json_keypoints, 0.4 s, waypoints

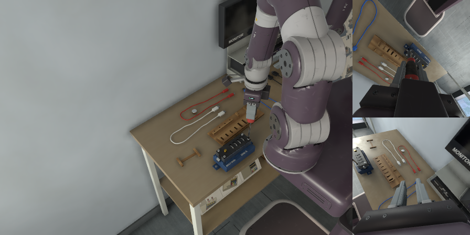R 408 -192 218, 52 53 -67, 84 -45 29, 26. L 287 70 213, 0 0 -100, -55 84 0, 30. Base. Camera -156 618 940, 60 -34 -73, -59 -80 -11
{"right": {"points": [346.4, -255.1, 299.0, 389.0, -181.4, 211.3, 427.9, -202.3, 224.8]}, "left": {"points": [286.8, 70.8, 333.4, 273.7, 91.4, 213.3, 300.9, 49.6, 213.5]}, "base": [0.0, 0.0, 0.000]}

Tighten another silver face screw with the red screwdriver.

{"right": {"points": [347.7, -255.2, 298.5, 389.3, -180.9, 210.9, 428.4, -201.6, 224.1]}, "left": {"points": [287.0, 71.0, 339.4, 278.4, 75.3, 219.4, 296.2, 65.6, 219.4]}}
